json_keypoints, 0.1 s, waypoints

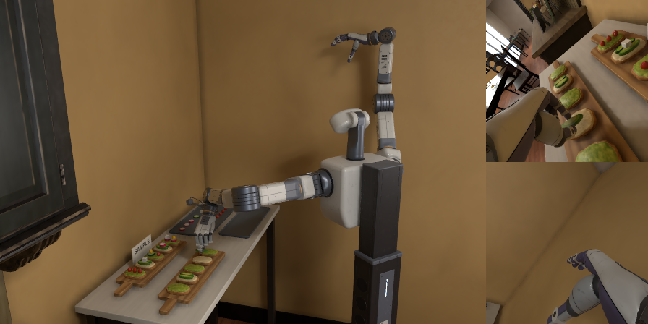R 376 -179 867, 58 37 -72, 63 36 69, 96, tips 15 -12 123, 21 106 124, 4 106 125, -13 107 122, -28 104 102. L 241 643 81, 0 0 -100, 72 -70 0, 4, tips 15 -33 125, 16 -60 126, 6 -44 69, -10 -41 61, -21 -40 56. Base. Camera -1286 1208 871, 86 -44 -25, -45 -89 -2
{"right": {"points": [306.1, -224.3, 954.2, 339.1, -200.4, 827.3, 412.1, -158.5, 907.2], "thumb": [14.9, -12.0, 123.1], "index": [21.1, 105.6, 124.2], "middle": [3.9, 106.3, 125.3], "ring": [-12.5, 106.7, 121.6], "little": [-28.1, 104.4, 102.2]}, "left": {"points": [241.5, 642.9, 200.9, 249.7, 634.7, 80.9, 232.4, 651.4, 80.9], "thumb": [15.5, -32.9, 124.6], "index": [15.5, -59.9, 125.8], "middle": [6.4, -43.8, 68.9], "ring": [-9.8, -40.8, 61.5], "little": [-21.4, -40.0, 56.0]}, "base": [0.0, 0.0, 0.000]}

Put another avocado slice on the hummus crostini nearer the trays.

{"right": {"points": [307.8, -223.3, 954.0, 340.2, -199.4, 826.9, 413.6, -157.7, 906.4]}, "left": {"points": [241.6, 642.1, 190.1, 248.9, 635.9, 70.0, 234.6, 649.9, 70.1], "thumb": [15.0, -35.8, 124.5], "index": [16.2, -55.9, 124.5], "middle": [6.3, -43.7, 68.6], "ring": [-9.9, -41.0, 62.1], "little": [-21.1, -40.0, 56.0]}, "base": [-0.1, 0.0, -0.001]}
